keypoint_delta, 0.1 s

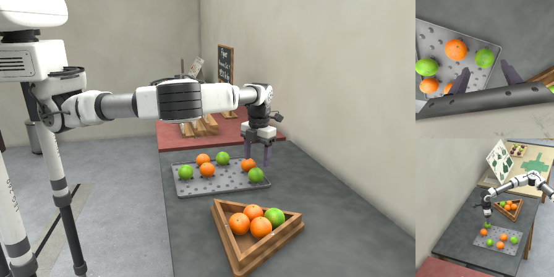R 159 431 892, 0 100 0, 67 0 -74, 69. Base. Camera 1325, -1 37 93, 100 2 0

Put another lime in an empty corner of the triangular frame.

R500521500500499500500499500
